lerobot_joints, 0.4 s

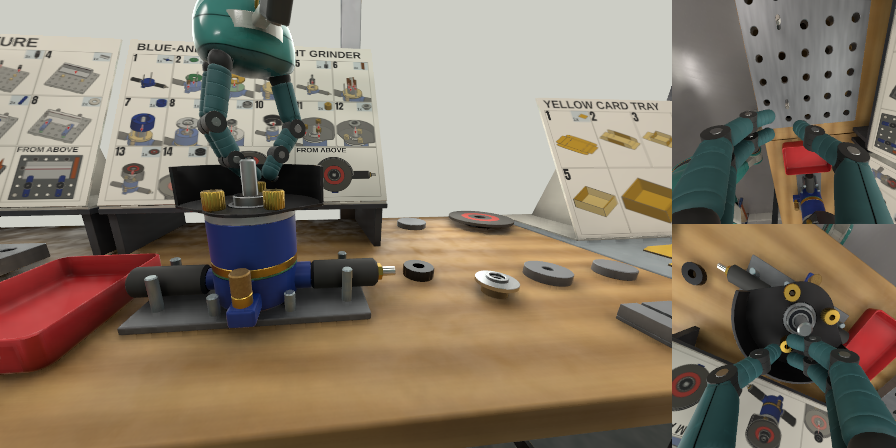R joints 123 35 -72 92 101 -94 -38, 459 43 137, 0 0 -100, -53 85 0, 6, tips 0 -12 145, 12 11 146, -12 10 146. L joints 114 118 -74 113 -69 99 14, 372 452 195, 0 0 -100, 98 -17 0, 19, tips 0 19 145, 12 -18 146, -12 -18 147. Torso joints 395. Base. Head -6 16. Camera 190 -10 148, 96 -10 -27, -11 -99 0
{"right_j1.pos": 122.6, "right_j2.pos": 34.9, "right_j3.pos": -72.3, "right_j4.pos": 91.5, "right_j5.pos": 100.9, "right_j6.pos": -94.4, "right_j7.pos": -37.5, "right_grip.pos": 4, "right_thumb_x.pos": 0.0, "right_thumb_y.pos": -12.0, "right_thumb_z.pos": 145.3, "right_index_x.pos": 11.5, "right_index_y.pos": 10.9, "right_index_z.pos": 146.2, "right_middle_x.pos": -11.5, "right_middle_y.pos": 10.4, "right_middle_z.pos": 146.3, "left_j1.pos": 114.5, "left_j2.pos": 117.8, "left_j3.pos": -74.5, "left_j4.pos": 113.2, "left_j5.pos": -69.0, "left_j6.pos": 98.5, "left_j7.pos": 13.6, "left_grip.pos": 15, "left_thumb_x.pos": 0.0, "left_thumb_y.pos": 18.6, "left_thumb_z.pos": 145.1, "left_index_x.pos": 11.5, "left_index_y.pos": -17.7, "left_index_z.pos": 146.5, "left_middle_x.pos": -11.5, "left_middle_y.pos": -17.7, "left_middle_z.pos": 146.7, "t1.pos": 395.0, "forward.pos": 0.0, "left.pos": 0.0, "turn_left.pos": 0.0, "pan.pos": -6.1, "tilt.pos": 15.8}

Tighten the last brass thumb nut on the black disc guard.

{"right_j1.pos": 122.0, "right_j2.pos": 34.8, "right_j3.pos": -72.9, "right_j4.pos": 92.0, "right_j5.pos": 100.3, "right_j6.pos": -93.5, "right_j7.pos": -31.3, "right_grip.pos": 4, "right_thumb_x.pos": 0.0, "right_thumb_y.pos": -11.8, "right_thumb_z.pos": 145.6, "right_index_x.pos": 11.5, "right_index_y.pos": 10.6, "right_index_z.pos": 146.3, "right_middle_x.pos": -11.5, "right_middle_y.pos": 10.5, "right_middle_z.pos": 146.7, "left_j1.pos": 114.5, "left_j2.pos": 117.8, "left_j3.pos": -74.5, "left_j4.pos": 113.2, "left_j5.pos": -69.0, "left_j6.pos": 98.5, "left_j7.pos": 13.6, "left_grip.pos": 15, "left_thumb_x.pos": 0.0, "left_thumb_y.pos": 19.5, "left_thumb_z.pos": 145.1, "left_index_x.pos": 11.5, "left_index_y.pos": -18.5, "left_index_z.pos": 146.5, "left_middle_x.pos": -11.5, "left_middle_y.pos": -17.6, "left_middle_z.pos": 146.8, "t1.pos": 395.0, "forward.pos": 0.0, "left.pos": -0.1, "turn_left.pos": 0.0, "pan.pos": -6.2, "tilt.pos": 15.8}
